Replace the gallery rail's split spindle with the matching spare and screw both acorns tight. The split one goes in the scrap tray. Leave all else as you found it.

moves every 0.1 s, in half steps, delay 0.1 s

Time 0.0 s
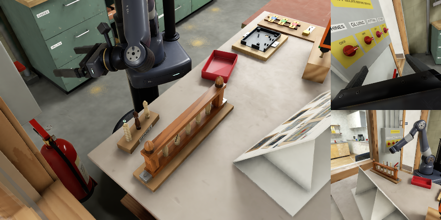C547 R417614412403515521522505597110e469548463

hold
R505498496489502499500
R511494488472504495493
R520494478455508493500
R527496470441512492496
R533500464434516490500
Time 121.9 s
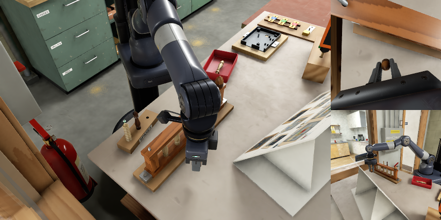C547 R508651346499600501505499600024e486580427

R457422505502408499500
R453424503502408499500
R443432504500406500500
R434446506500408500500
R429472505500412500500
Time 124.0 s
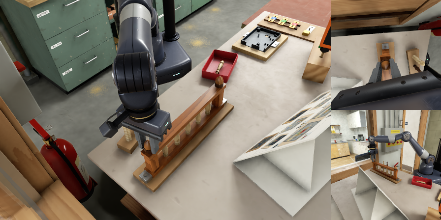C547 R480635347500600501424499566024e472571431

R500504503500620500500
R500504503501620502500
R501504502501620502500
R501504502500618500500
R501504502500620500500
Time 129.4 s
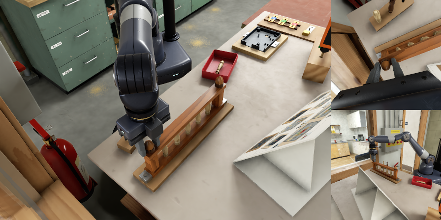C547 R480636347500600502559499581033e472572431

R500498503499386498500
R498498501500388500500
R498500501500390500467
R500498503500428500500
R500496503500472500500
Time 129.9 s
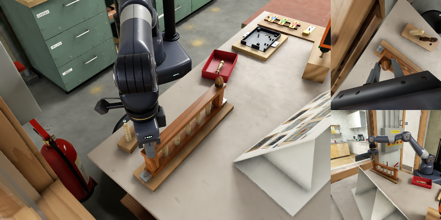C547 R480636347500600501468499595025e472571431

hold
R500498503500504500500
R500498503500540500500
R500498503500584500500
R500498503500606500500
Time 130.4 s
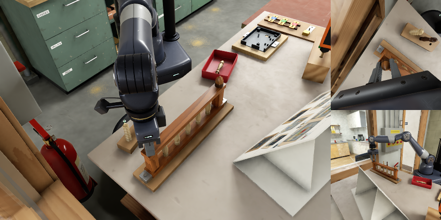C547 R480636347500600501485499599024e472571431

R500498503500612500500
R500498503500614500500
R500498503500614500500
R500498503500612500500
R500498503500614500500
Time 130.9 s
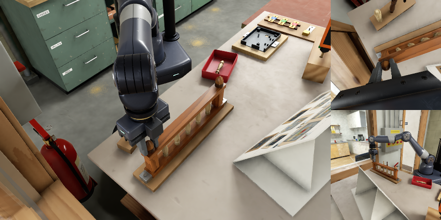C547 R480636347500600501580499561024e472571431

R500498503500612503500
R500498503500612503500
R500498503500612500500
R500498503498612501500
R500498503498612501500
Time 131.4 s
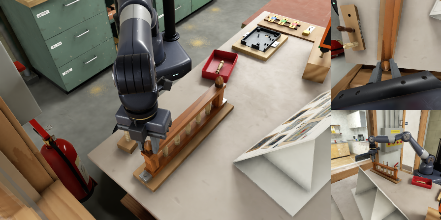C547 R480636347500600501587500450024e472571431

R500498503500614500500
R500498503500612500500
R500498503501614502500
R500498503501614502500
R500498503500612500500
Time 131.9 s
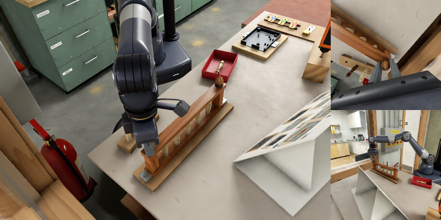C547 R480636347500600501508501400024e472571431

R500498503500612500500
R500498503501612502500
R500498503501614502500
R500498503500610500500
R500498503498574501500
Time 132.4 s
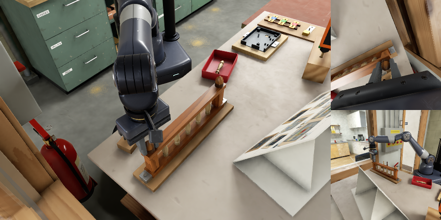C547 R480636347500600501411501454024e472571431

hold
R500498503500506500500
hold
hold
R500498503500498500510
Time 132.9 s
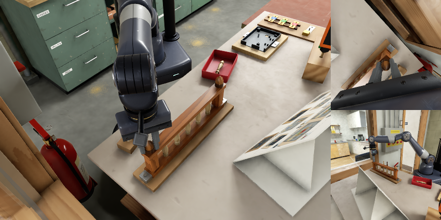C547 R480636347500600501406501466024e472571431

R500498503500498500509
hold
hold
R498498501500498500500
R498498501500462500500
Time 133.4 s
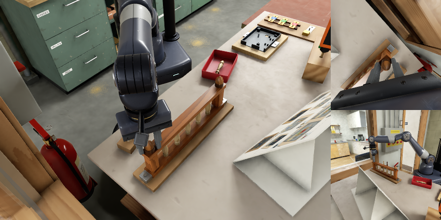C547 R480636347500600502407501465033e472572431

R498498501500416500500
R500498503500392500500
R500498503500388500500
R498498501499386498500
R498498501500388497500
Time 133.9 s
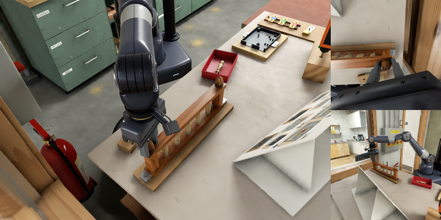C547 R480636347500600501473501404033e472571431

R500498503502386499500
R500500503500388500500
R500498503500386500500
R498498501500386500500
R498498501500388500500
